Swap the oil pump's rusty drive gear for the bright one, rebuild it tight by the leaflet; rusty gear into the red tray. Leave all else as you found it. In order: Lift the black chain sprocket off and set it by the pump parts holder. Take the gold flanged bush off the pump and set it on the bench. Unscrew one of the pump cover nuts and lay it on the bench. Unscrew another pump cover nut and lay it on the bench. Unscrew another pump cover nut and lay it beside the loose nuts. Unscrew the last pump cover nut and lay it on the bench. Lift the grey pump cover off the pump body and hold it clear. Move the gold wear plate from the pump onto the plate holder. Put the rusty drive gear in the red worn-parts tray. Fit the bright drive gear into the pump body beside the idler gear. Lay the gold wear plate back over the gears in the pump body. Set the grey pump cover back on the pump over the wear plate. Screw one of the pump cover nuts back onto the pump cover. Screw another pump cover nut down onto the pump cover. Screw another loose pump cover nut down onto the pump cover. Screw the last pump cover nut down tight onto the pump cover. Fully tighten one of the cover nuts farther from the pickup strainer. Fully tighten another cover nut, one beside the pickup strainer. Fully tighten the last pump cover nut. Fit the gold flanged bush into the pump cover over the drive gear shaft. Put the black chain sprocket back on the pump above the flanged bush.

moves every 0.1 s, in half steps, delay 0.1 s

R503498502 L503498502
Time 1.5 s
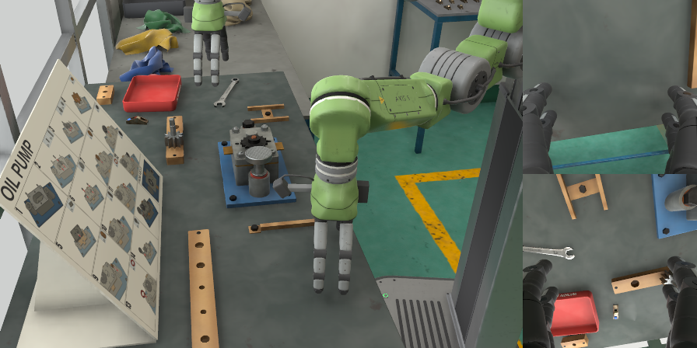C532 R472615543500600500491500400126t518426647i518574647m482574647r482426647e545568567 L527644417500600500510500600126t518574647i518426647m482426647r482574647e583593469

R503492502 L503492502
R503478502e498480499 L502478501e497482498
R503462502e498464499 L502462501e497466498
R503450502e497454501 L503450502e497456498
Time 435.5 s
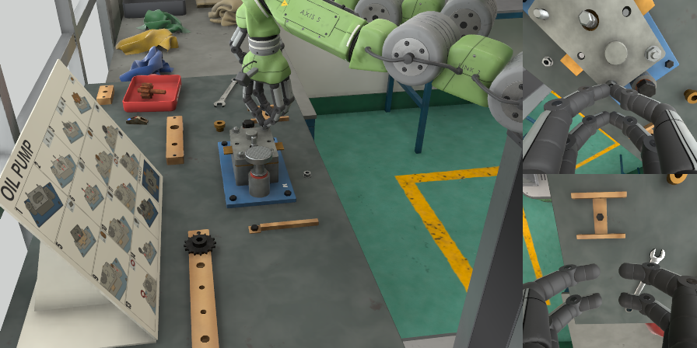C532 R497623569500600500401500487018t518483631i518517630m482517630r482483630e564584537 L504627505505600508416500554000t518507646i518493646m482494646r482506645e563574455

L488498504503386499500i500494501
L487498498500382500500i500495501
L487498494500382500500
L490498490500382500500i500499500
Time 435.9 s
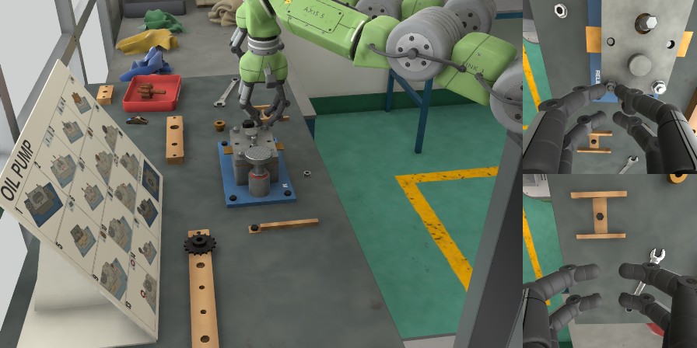C532 R497623569500600500401500487018t518483631i518517630m482517630r482483630e564584537 L500627505497600509406500465009t518512647i518487647m482488647r482512646e565571454

L491498489500382500500i500501500
L492498487500382500500t500496500i500503500m500503500r500498500
L496500485502382501500t500494500i500505500m500505500r500495500
L498500484502390501500i500505500m500505500
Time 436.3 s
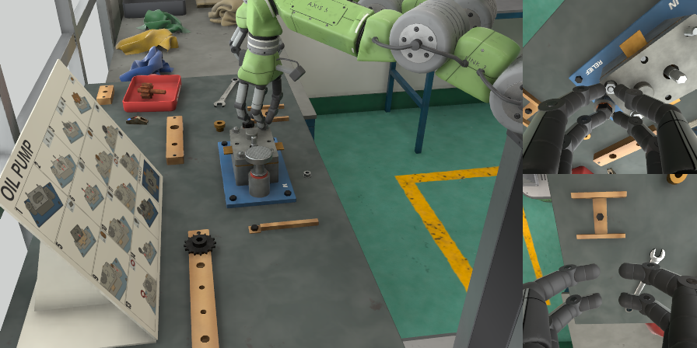C532 R497623569500600500401500487018t518483631i518517630m482517630r482483630e564584537 L498627503490599504467500406005t518510647i518489647m482490647r482511647e566568454

L502502489500430500500t500500499i500506500m500506500r500495500
Li500506500r500495500
L504502498500496500500t500491497i500511495m500511495r500489495
L502502497t500482492i500522487m500522487r500478487
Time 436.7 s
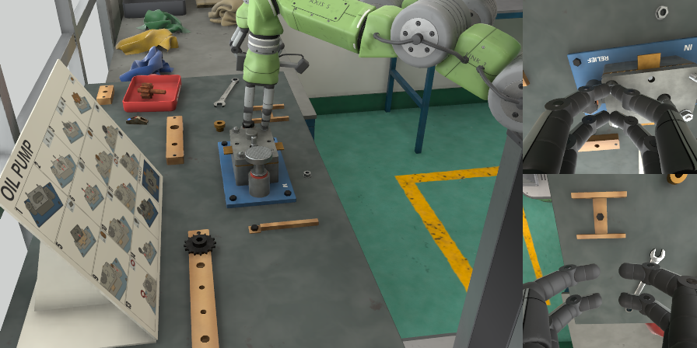C532 R497623569500600500401500487018t518483631i518517630m482517630r482483630e564584537 L497627502490599501498500400000t518509646i518493647m482494647r482507647e566567455

Lt500476488i500529480m500531479r500470480
L502502497500504500500t501477487
L503502499500514500500m500529481
L504502505500552500500
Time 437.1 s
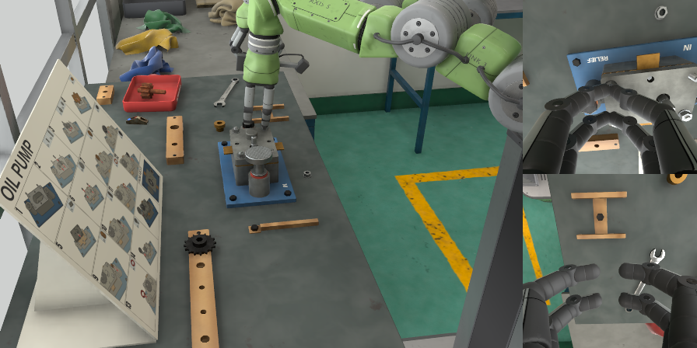C532 R497623569500600500401500487018t518483631i518517630m482517630r482483630e564584537 L498627502490599501496500400000t518506646i518493647m482495646r482505646e566567455

L505502511500594500500
L509502511500616500500
L512502511500622500500
L513502509499622502500
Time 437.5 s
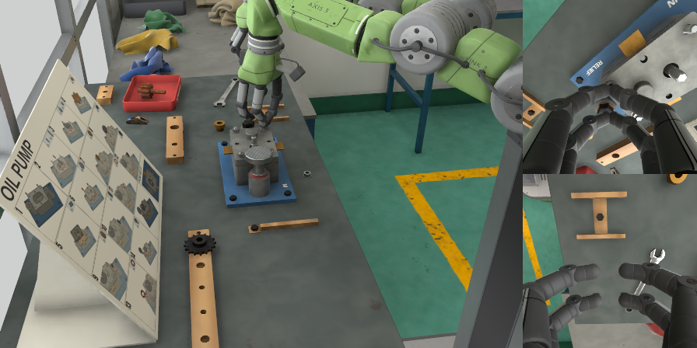C532 R497623569500600500401500487018t518483631i518517630m482517630r482483630e564584537 L499627504493600507436500423000t518506646i518493647m482495646r482505646e566569454

L515502506502622501500
L518502502502622501500
L517502500500622500500
L517502497500622500500
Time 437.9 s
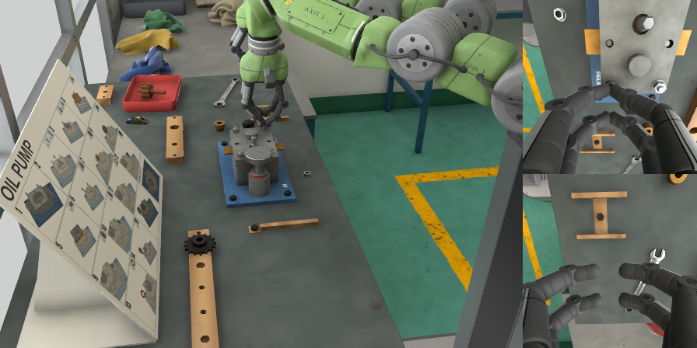C532 R497623569500600500401500487018t518483631i518517630m482517630r482483630e564584537 L502627505500600510400500500000t518506646i518493647m482495646r482505646e565572454

L515502496500614500500m500528481r500472482
L512502496502572501500t500484491i500523487m500521487r500480488
L506502499502518501500t500497497i500508495m500505496r500494496
L498500503503456499500t500505500i500497500m500494501r500505501
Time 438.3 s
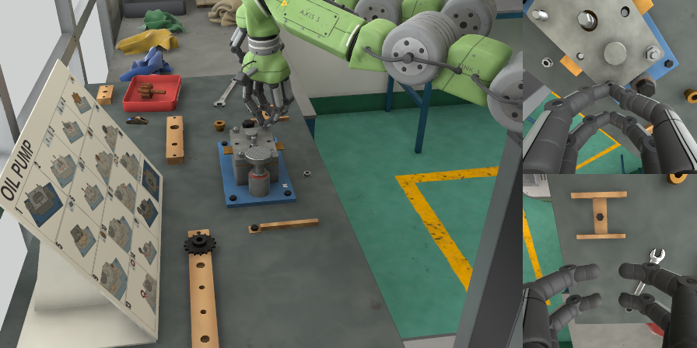C532 R497623569500600500401500487018t518483631i518517630m482517630r482483630e564584537 L504627504505600508418500557000t518506646i518493646m482495646r482505645e563574455

L491500506501408498500t501507500i500495500m500493501r500507501
L488498504500386500500i500495501
L488498499502382501500t500504501i500495501r500504501
L489498495502382501500i500498500
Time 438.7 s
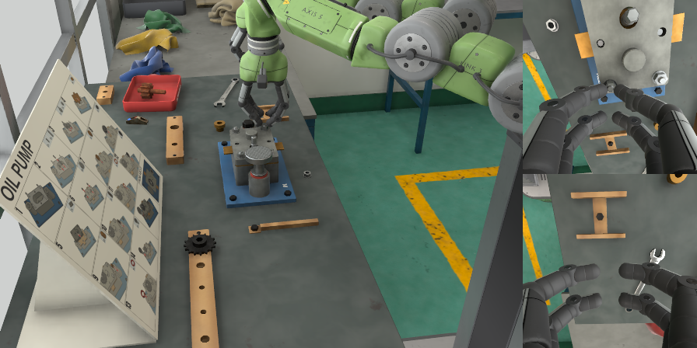C532 R497623569500600500401500487018t518483631i518517630m482517630r482483630e564584537 L501628506498600510401500486008t519512646i518488647m482488647r482512646e565572454

L490500490500382500500t500500501
L491498489500382500500t500499500i500501500
L492498487502382501500t500497500i500503500m500503500r500497500
L496500485500382500500t500494500i500504500m500505500r500495500
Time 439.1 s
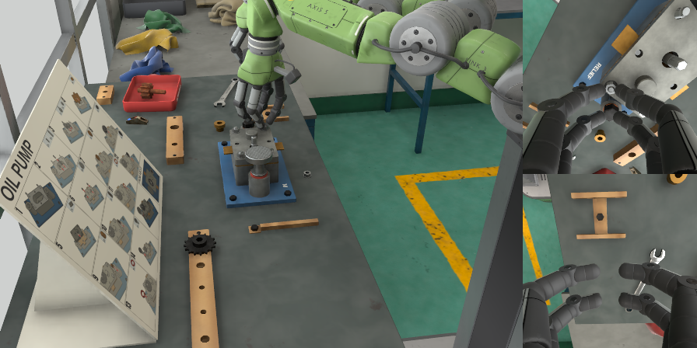C532 R497623569500600500401500487018t518483631i518517630m482517630r482483630e564584537 L498628504491599505447500415008t518512647i518488647m482488647r482512647e566569454

L498500484500390500500t500497500i500505500m500505500r500494500
L500500490500428500500t500501500i500505500m500505500r500494500
L502500494500470500500t500498499i500502499m500502499r500498499
L504502498500498500500t500491496i500510495m500510495r500490495
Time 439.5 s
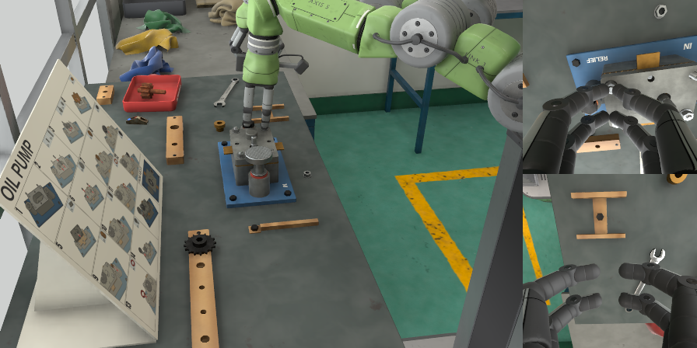C532 R497623569500600500401500487018t518483631i518517630m482517630r482483630e564584537 L497628502490599500499500400003t518510647i518492647m482493647r482507647e566567455

L503502499500516500500t500489496i500510495m500511494r500489494
L504500505500554500500t500491496i500511495m500512494r500488494
L506500509500596500500t500491496i500512495m500513494r500488494
L509502511502616501500t500490496i500513494m500514494r500486494
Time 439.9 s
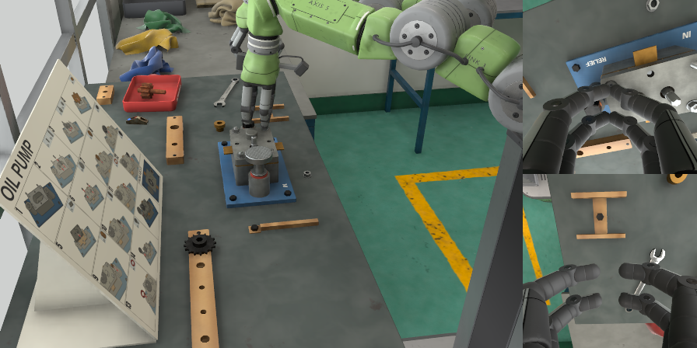C532 R497623569500600500401500487018t518483631i518517630m482517630r482483630e564584537 L498628503491600503462500407000t518507646i518493646m482494646r482506646e566569455

L512502511502618501500t500489495i500514493m500515493r500485493
L514502507500618500500i500516492m500516492r500484492
L515502506500620500500t500488494i500517491m500517491r500483491
L517502504500620500500t500487494i500518491m500518490r500482490
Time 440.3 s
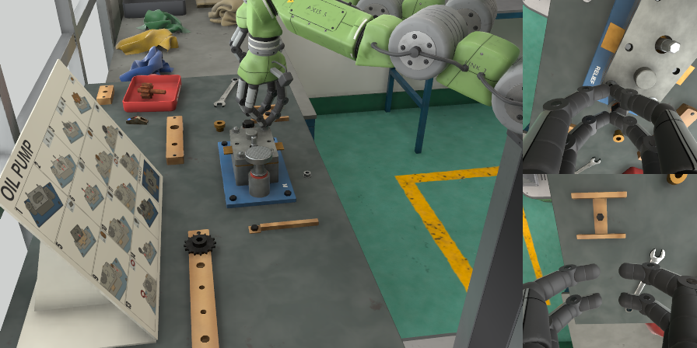C532 R497623569500600500401500487018t518483631i518517630m482517630r482483630e564584537 L500628505497600509405500469000t518506646i518493646m482495646r482505646e565572454

L517502500502618501500t500486493i500520490m500519489r500481489
L517502497502618501500i500521489m500520489r500480489
L515502496500610500500t500485492m500521488r500479488
L511500498500570500500t500490494i500516492m500515492r500485492
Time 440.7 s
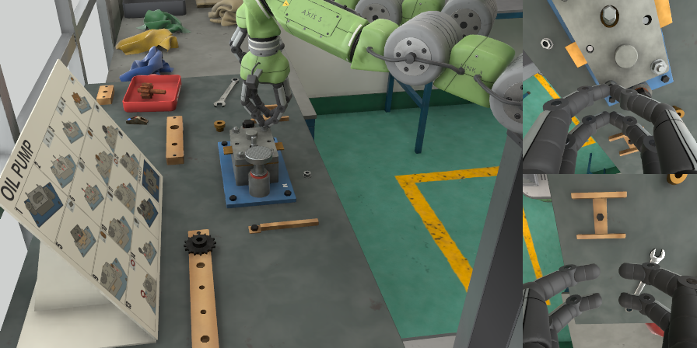C532 R497623569500600500401500487018t518483631i518517630m482517630r482483630e564584537 L504628505505600508414500551000t518506646i518492646m482495645r482505646e563574455

L504500501500516500500t500499499i500505498m500503498r500497498
L498500503502454501500t500505501i500497501m500494501r500506501
L492498504503406499500t500507501i500495501m500494501r500506501
L489498502503384499500t500507501
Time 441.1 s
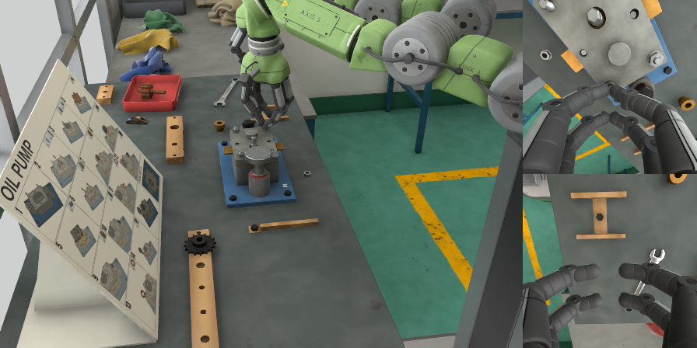C532 R497623569500600500401500487018t518483631i518517630m482517630r482483630e564584537 L503628505503600510404500529002t518509646i518491646m482491646r482509646e564574455

L486500500500380500500t500505501
L488500497500380500500t500501500i500499500
L488496492500382500500t500499500m500499500r500501500
L491498489502382501500
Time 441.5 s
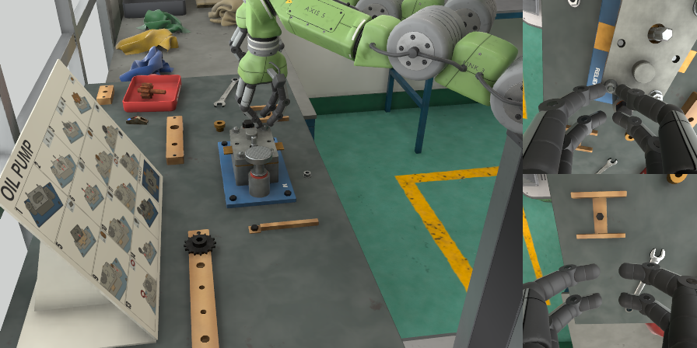C532 R497623569500600500401500487018t518483631i518517630m482517630r482483630e564584537 L499628505495600508416500445009t518513647i518488647m482489647r482511647e565571454

L492498487502382501500t500497500i500503500m500503500r500497500
L496500485500382500500t500495500i500505500m500505500r500495500
L498498484500390500500t501500500i500505500r500495500
L501500488500430500500t500501500i500506500m500505500r500494500
